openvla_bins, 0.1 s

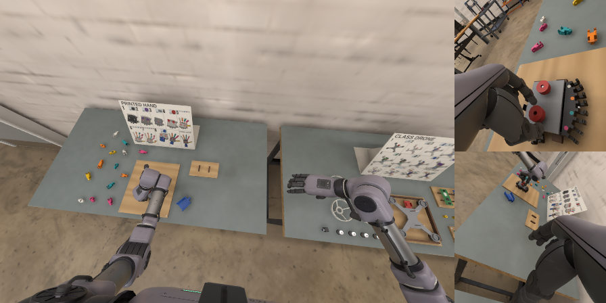R 318 172 628, 0 39 92, -96 -26 11, 96, tips 15 -12 123, 26 105 124, 5 106 125, -16 106 122, -40 102 103. L -458 231 869, 0 38 93, 85 -48 20, 18, tips 15 -23 124, 22 -68 126, 5 -43 74, -11 -40 66, -27 -38 59. Base. Camera 944, 0 -39 -92

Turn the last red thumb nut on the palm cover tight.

128 128 128 128 128 128 255 128 128 128 128 128 128 128 128 128 128 128 128 128 128 128 129 128 129 127 125 120 28 128 128 128 128 129 128 128 128 128 128 128 128 128 128 128 128 128 128
